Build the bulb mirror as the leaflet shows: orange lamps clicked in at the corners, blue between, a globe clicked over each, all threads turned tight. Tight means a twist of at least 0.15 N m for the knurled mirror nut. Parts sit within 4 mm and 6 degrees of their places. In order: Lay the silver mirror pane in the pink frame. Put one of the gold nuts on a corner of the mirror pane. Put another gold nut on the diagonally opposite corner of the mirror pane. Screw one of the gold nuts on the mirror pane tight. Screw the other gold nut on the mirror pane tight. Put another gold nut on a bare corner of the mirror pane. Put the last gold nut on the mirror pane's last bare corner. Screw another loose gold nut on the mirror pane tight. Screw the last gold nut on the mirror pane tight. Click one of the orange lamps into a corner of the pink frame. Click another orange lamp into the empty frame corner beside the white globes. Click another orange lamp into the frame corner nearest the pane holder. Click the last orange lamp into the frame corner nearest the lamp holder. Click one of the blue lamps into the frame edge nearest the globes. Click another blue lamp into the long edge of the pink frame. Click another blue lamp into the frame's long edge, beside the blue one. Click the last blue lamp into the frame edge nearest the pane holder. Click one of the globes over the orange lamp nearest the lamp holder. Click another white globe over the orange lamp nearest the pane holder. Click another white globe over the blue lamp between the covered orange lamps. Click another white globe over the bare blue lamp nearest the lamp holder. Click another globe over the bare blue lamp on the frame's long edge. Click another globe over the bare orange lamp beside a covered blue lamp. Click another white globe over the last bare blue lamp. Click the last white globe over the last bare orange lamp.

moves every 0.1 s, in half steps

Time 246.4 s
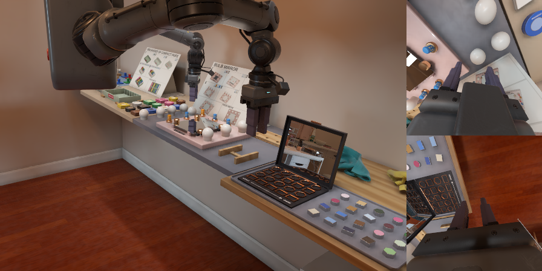C520 R545583479500600500421500439030e502502421 L494617703500600499513501599056e432521672

L489548522502494501500
L497530505
L500510500
hold
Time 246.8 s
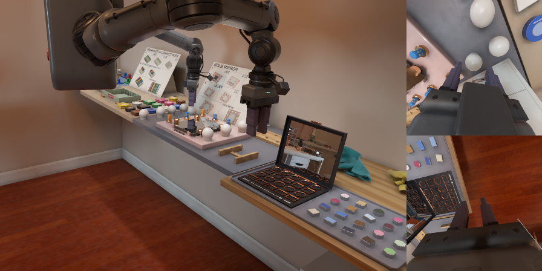C520 R545583479500600500421500439030e502502421 L492624706499600500510500599056e433525672

hold
hold
hold
L503518499
L504538498
